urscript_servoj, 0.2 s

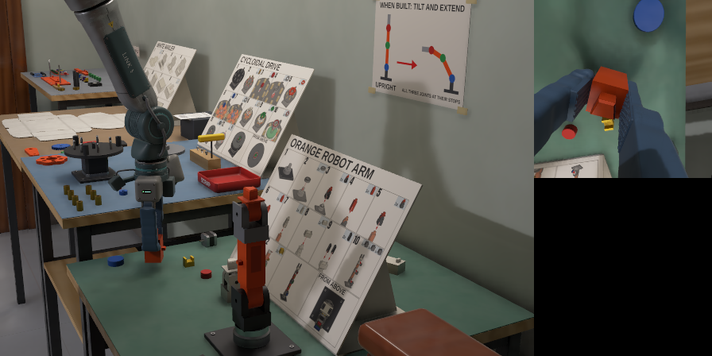R joints -15 72 83 1 24 41, 603 157 55, 0 1 -100, 46 89 1, 32. Torso joints 319. Base. Camera 212 -1135 567, 43 86 -27, 89 -45 0
servoj([-0.2638, 1.2624, 1.4552, 0.0162, 0.4160, 0.7234])
rq_move(165)
set_torso([0.319])
set_base([0.000, 0.000, 0.0000])

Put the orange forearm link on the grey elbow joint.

servoj([-0.2147, 1.1755, 1.5318, 0.0136, 0.4269, 0.8687])
rq_move(254)
set_base([0.000, 0.000, 0.0001])
